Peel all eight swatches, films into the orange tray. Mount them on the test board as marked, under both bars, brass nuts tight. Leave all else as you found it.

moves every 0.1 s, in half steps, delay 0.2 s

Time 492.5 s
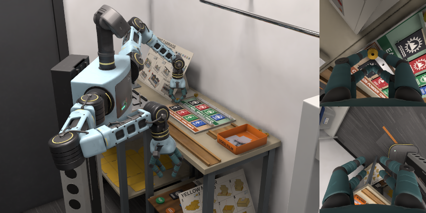C526 R505707547517598496404517522030t519477631i519523631m481523631r481477631e431663511 L519747775500600500596500471018t518517631i519483631m481493627r481505627e463642759

L483494518490648512500e500526508
L488494521493648514500e508522507
L494496522498648509500
L496498521500640500500
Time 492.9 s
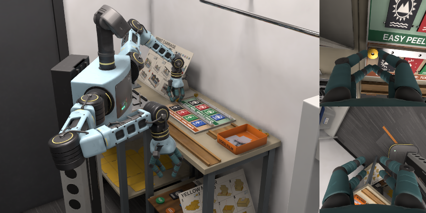C526 R505707547517598496404517522030t519477631i519523631m481523631r481477631e430663511 L516747777494600497542500409017t518517631i519483631m481493627r481505627e462645760

L497498515499602496500
hold
hold
hold
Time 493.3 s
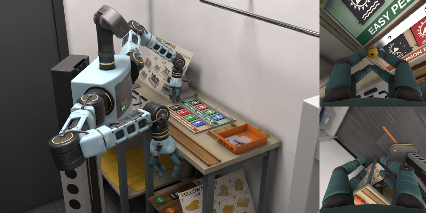C526 R505707547517598496404517522030t519477631i519523631m481523631r481477631e431663511 L516747780492600502472499404017t518516631i519483631m481493627r481505627e461646760

hold
Li499524489m500511495r500490495
Lt500492497i500513495m500506497r500495497
Lt500501500i500501500m500500499r500499500
L495498497502486500500t500502500i500498500m500498500r500502500
L495498495503464504500t500504500i500496500m500496500r500504500
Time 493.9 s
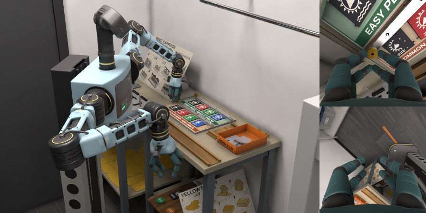C526 R505707547517598496404517522030t519477631i519523631m481523631r481477631e431663511 L516747780492600502467499406018t519517631i519482631m481493627r481505627e461646760

L496498489501432504500i500496500r500504500
L499498484500400502500
L502498481501378496500i500499500m500495502r500507502e498496498
L504500479502366491500m500492503r500509503e491492498
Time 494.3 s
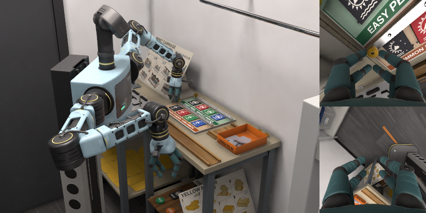C526 R505707547517598496404517522030t519477631i519523631m481523631r481477631e431663511 L515747780490600502483500401026t519520631i519479631m481490627r481508627e462646760

L506500480505362487500i500501500m500492503r500509503e489486496
L508500482510360488500m500493502r500507502e492478493
L511500483510358490500r500505501
L516500487507358494500r500503501
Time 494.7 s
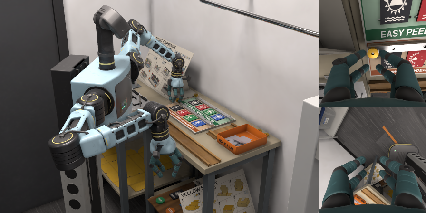C526 R505707547517598496404517522030t519477631i519523631m481523631r481477631e431663511 L516747777495600497553500415027t519521631i519478631m481483630r481516629e461645760

L519500492504358497500
L522500495500360500500
L521500502500360500500
L519498504500360500500e520502500
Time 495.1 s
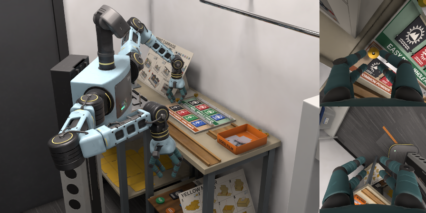C526 R505707547517598496404517522030t519477631i519523631m481523631r481477631e431663511 L519747774500600500599500489027t519521631i519478631m481479630r481521631e464641759

L518498508500360498500e516502501
L515498513497360495500e510502500
L510498516494360491500
L506496519493360487500
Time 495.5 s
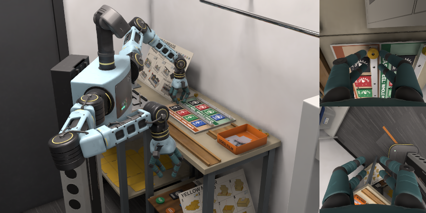C526 R505707547517598496404517522030t519477631i519523631m481523631r481477631e431663511 L523747775500600500577500564027t519521631i519479631m481479631r481521631e467642759

L503496522496358491500
L501496522500358498500
L499498516498384502500
L498500511500426502500
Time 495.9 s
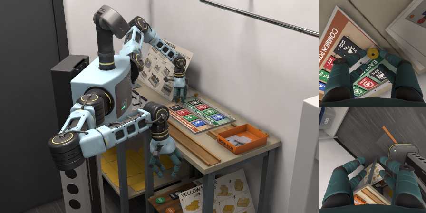C526 R505707547517598496404517522030t519477631i519523631m481523631r481477631e431663511 L524747778506600499517500598027t519521631i519479631m481479631r481521631e468640758

hold
hold
hold
L498498498
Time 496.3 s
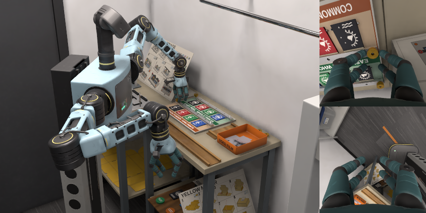C526 R505707547517598496404517522030t519477631i519523631m481523631r481477631e431663511 L524747781505600502465500594027t519521631i519479631m481479631r481521631e471638757

Lt500495500i500506499m500504500r500495500
L498498498500502500500
L498498498t500495500i500506500
Lt500501500i500499500m500504501r500496500
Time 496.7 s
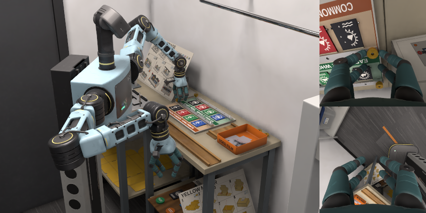C526 R505707547517598496404517522030t519477631i519523631m481523631r481477631e431663511 L524747781505600502465500594021t519518631i519481631m481482631r481518631e471638757

L497498496500510500500t500499499i500502499m500500501r500499499
L498498492500550498500t500492497i500511496m500508497r500491497
L499498484499594496500t500486495i500520492m500517493r500483493e475512507
L497498478500628500500t500483494i500525489m500521490r500479490e475518509
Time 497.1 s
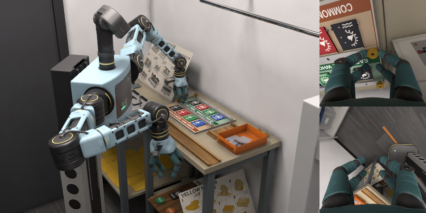C526 R505707547517598496404517522030t519477631i519523631m481523631r481477631e431663511 L524747780505600501473500596020t519518631i519482631m481485631r481514630e471638757

L495500477501642506500m500515492r500485492e484520510
L489500478504646509500i500525489r500488494e491514506
L485500479506648509500t500483493m500512494e491510504
L480498482505648505500
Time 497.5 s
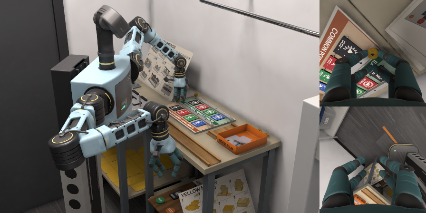C526 R505706547517598496404517522030t519477631i519523631m481523631r481477631e431663511 L524747777503600498546500589017t519517631i519483631m481494627r481505627e468641759

L477498487502648502500
L474498491500648500500
L472498496500648500500
L474498501500648500500
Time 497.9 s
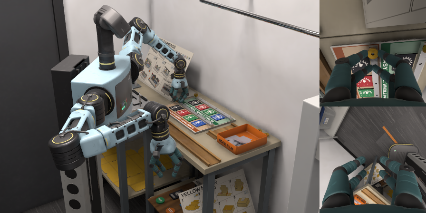C526 R505707547517598496404517522030t519477631i519523631m481523631r481477631e431663511 L522747775500600500594500534017t519517631i519483631m481494627r481505627e466642759

L475498505498648500500
L478496511493648506500e483516506
L481496514489648508500e491524508
L485496517491648514500e500526508
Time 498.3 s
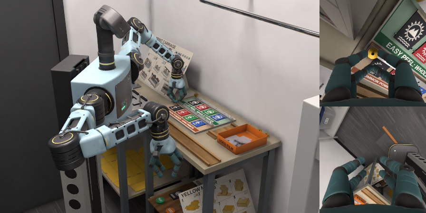C526 R505707547517598496404517522030t519477631i519523631m481523631r481477631e431663511 L518747775499600499582500443017t519517631i519483631m481494627r481505627e462642759

L488496521493648514500
L492496520497648507500
L496498519500640500500
L497498515499602496500
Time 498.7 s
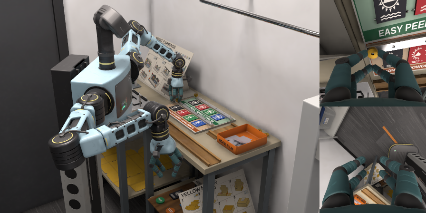C526 R505707547517598496404517522030t519477631i519523631m481523631r481477631e431663511 L516747778490600499512500401017t519516631i519483631m481494627r481505627e462646760

Lt499484494i500524489m500511494r500489494
L496498503500522498500
hold
hold
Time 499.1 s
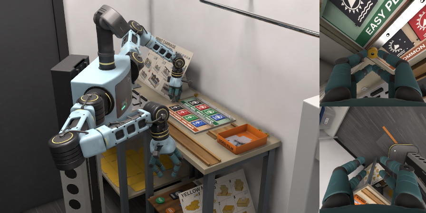C526 R505707547517598496404517522030t519477631i519523631m481523631r481477631e430663511 L516747780492600502467500405017t519516631i519483631m481494627r481505627e461646760

hold
L496498499500498500500t500492498i500512496m500505498r500495498
L496498499500492500500t501500500i500501500m500501500r500500501
L495496495500474502500t500502500i500498500m500498500r500502500
L494496493501450504500t500504500i500496500m500496500r500504500
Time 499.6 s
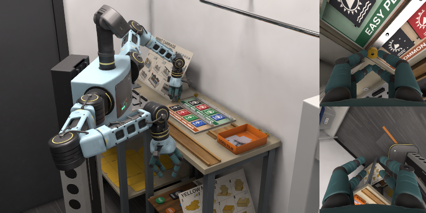C526 R505707547517598496404517522030t519477631i519523631m481523631r481477631e430663511 L516747780492600502467500406019t519517631i519482632m481493628r481506628e461646760

L495498487501416504500t499504500m500496500
L499500484502388500500t500502500r500503500e502500500
L502500479503370493500m500494501r500507501
L504500479504362489500m500492502r500509502
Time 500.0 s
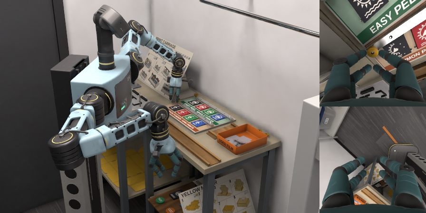C526 R505707547517598496404517522030t519477631i519523631m481523631r481477631e431663511 L515746779490600500497500400026t518521631i519479632m481489628r481509628e462646760

L506500480507360486500m500492503r500509503
L510500481510358488500t500501500m500494502r500507502
L515500485509358492500m500496501e509486496
L518500490504358497500r500503501e514494499
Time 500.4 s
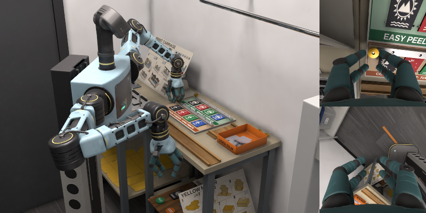C526 R505707547517598496404517522030t519477631i519523631m481523631r481477631e431663511 L516747776497600498568500427027t519521631i519478632m481482630r481518630e461644760

L521500494502360500500e518500500
L520498500500360500500
L521498504500360500500
L520498506500360500500
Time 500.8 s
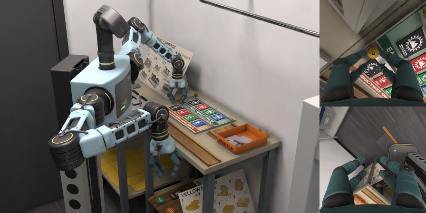C526 R505707547517598496404517522030t519477631i519523631m481523631r481477631e431663511 L520747774500600500600500509028t519522631i519478632m481479631r481521631e464642759

L517498511498360498500
L513498514497360495500
L508498519496358489500
L505496522495358487500e499488496
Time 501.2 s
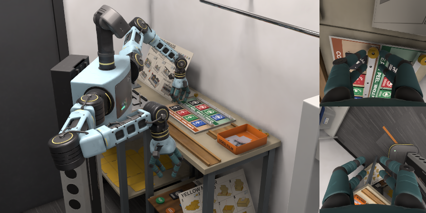C526 R505707547517598496404517522030t519477631i519523631m481523631r481477631e431663511 L523747776500600499570500571028t519522631i519478632m481479631r481521631e467642759

L501496522498360492500e507488494
L498498521498368500500e515490495
L497500513499404504500e518494496
hold
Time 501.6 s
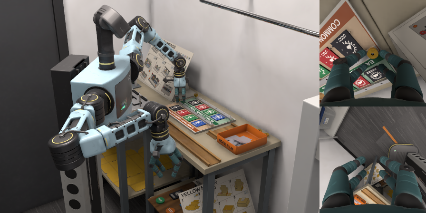C526 R505707547517598496404517522030t519477631i519523631m481523631r481477631e431663511 L524746780506600501488500599028t519522631i519478632m481479631r481521631e469639758

hold
L498498500
hold
hold
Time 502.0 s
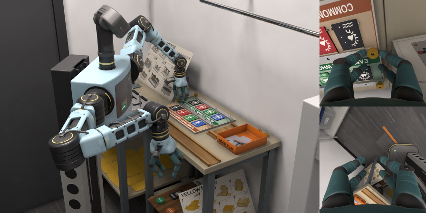C526 R505707547517598496404517522030t519477631i519523631m481523631r481477631e431663511 L524747780504600501466500594028t519522631i519478632m481479631r481521631e470639758

Lt500495500i500506499m500504500r500495500
hold
Lt500495500i500506500r500495500
L498498498500510498500t500499500i500501500m500504500r500496500
L498498492501550496500t500497499i500505499r500496499
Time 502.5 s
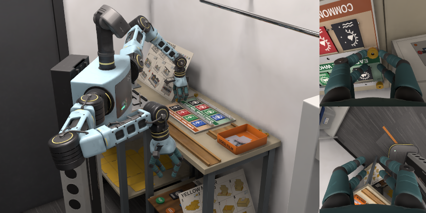C526 R505707547517598496404517522030t519477631i519523631m481523631r481477631e431663511 L524747780504600501466500594021t519518631i519481631m481482631r481517631e470639758

L499498484501594496500t500491496i500514494m500512496r500488495
L497498478502628500500t500485494i500523490m500519492r500480491
L495500477502642508500t500484493i500525488m500519490r500481490
L489500478504646509500t500483494i500525489r500486493
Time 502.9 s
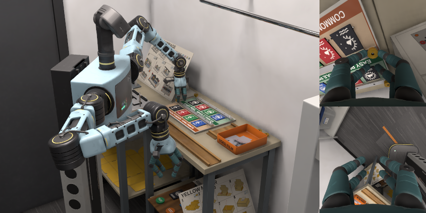C526 R505707547517598496404517522030t519477631i519523631m481523631r481477631e431663511 L525747779506600500507500600018t519517631i519483631m481493628r481506627e468640758

L485498479506648509500r500488494
L480498482505648505500m500512494e482508504
L477498487502648502500
L476498491500648500500
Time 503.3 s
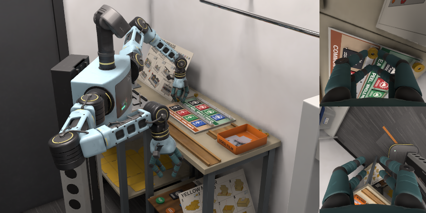C526 R505707547517598496404517522030t519477631i519523631m481523631r481477631e431663511 L523747775500600500579500562017t519517631i519483631m481494627r481505627e467641759

L472498496500648500500
L474498501498648500500t500484494i500523490m500511495r500490495
L475498505498648502500
L478496511493648506500t500485494i500522490m500510495
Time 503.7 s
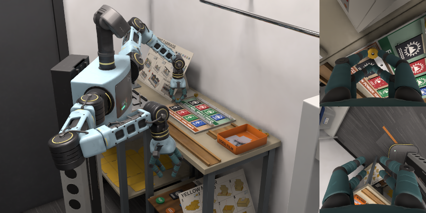C526 R505707547517598496404517522030t519477631i519523631m481523631r481477631e431663511 L520747774500600500600500492017t519517631i519483631m481493627r481505627e464642759

L481496514491648508500r500491495e491520506
L485496517490648512500i500521490m500509495e500526508
L488496519493648514500i500521491r500491496e506524507
L492496522498650509500e501514504
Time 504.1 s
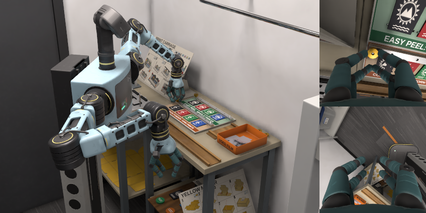C526 R505707547517598496404517522030t519477631i519523631m481523631r481477631e431663511 L516747777495600497552500414018t519517631i519483631m481493628r481505627e461645760

L496496519500642500500
L497498515499602496500
L495498507499556496500
L496498503
